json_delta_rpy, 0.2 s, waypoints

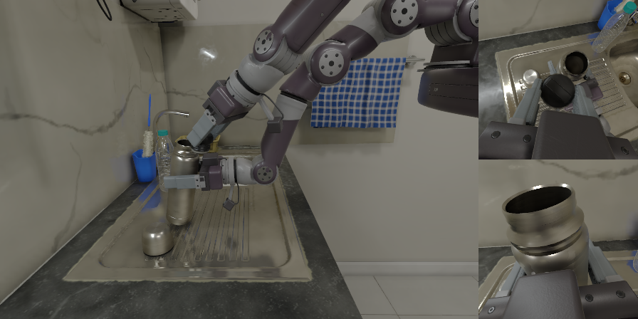R 709 -151 138, 100 2 -4, 3 -99 11, 70. L 617 -83 249, 65 -33 -69, -45 -89 0, 48. Camera 521 457 364, 4 -95 -30, -100 -3 -3

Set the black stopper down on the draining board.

{"right": {"position": {"x": 22.4, "y": -13.4, "z": -8.0}, "rotation": {"roll": 4.8, "pitch": 9.4, "yaw": 0.4}, "grip": 0.64}, "left": {"position": {"x": -11.0, "y": 29.5, "z": -90.0}, "rotation": {"roll": 3.9, "pitch": 7.5, "yaw": 2.7}, "grip": 0.41}}
